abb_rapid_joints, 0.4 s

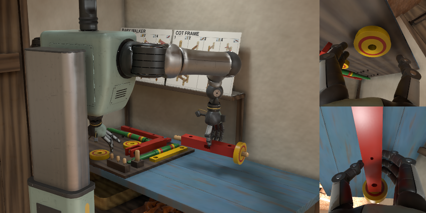R joints 85 29 -103 69 -73 1 132, 624 -223 152, 2 2 -100, 100 -3 2, 39, tips 0 -30 145, 23 27 146, 0 27 146, -23 27 146. L joints 77 54 -117 113 -54 -45 86, 465 326 72, 34 21 -92, -54 84 -1, 116, tips 0 68 145, 23 -66 147, 0 -65 147, -23 -103 129. Torso joints 823. Base. Camera -1014 -947 731, 83 51 -23, 53 -85 0
T_ROB_R: MoveAbsJ [84.6,29.1,-102.6,69.0,-72.5,1.0,132.1], vmax, fine, tool0;
T_ROB_R: g_MoveTo 39.2;
T_ROB_R: Set_thumb [0.0,-29.8,144.9];
T_ROB_R: Set_index [23.0,27.4,146.3];
T_ROB_R: Set_middle [0.0,27.1,146.3];
T_ROB_R: Set_ring [-23.0,27.2,146.4];
T_ROB_L: MoveAbsJ [77.1,54.4,-117.5,113.1,-54.2,-44.8,85.7], vmax, fine, tool0;
T_ROB_L: g_MoveTo 115.8;
T_ROB_L: Set_thumb [0.0,68.2,144.8];
T_ROB_L: Set_index [23.0,-65.7,146.9];
T_ROB_L: Set_middle [0.0,-65.3,146.8];
T_ROB_L: Set_ring [-23.0,-102.8,128.9];
Set_torso [823.4];
Set_base [0.0,0.0,0.0];

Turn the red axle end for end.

T_ROB_R: MoveAbsJ [84.7,29.1,-102.6,69.0,-72.7,0.9,131.9], vmax, fine, tool0;
T_ROB_R: g_MoveTo 24.5;
T_ROB_R: Set_thumb [0.0,-6.0,137.5];
T_ROB_R: Set_index [23.0,14.5,143.2];
T_ROB_R: Set_middle [0.0,12.8,141.7];
T_ROB_R: Set_ring [-23.0,14.2,143.5];
T_ROB_L: MoveAbsJ [75.7,52.4,-117.6,110.9,-54.1,-45.0,86.0], vmax, fine, tool0;
T_ROB_L: g_MoveTo 116.0;
T_ROB_L: Set_thumb [0.0,68.7,144.8];
T_ROB_L: Set_index [23.0,-65.0,146.8];
T_ROB_L: Set_middle [0.0,-65.6,146.7];
T_ROB_L: Set_ring [-23.0,-102.9,128.7];
Set_base [-0.1,-0.2,0.0];
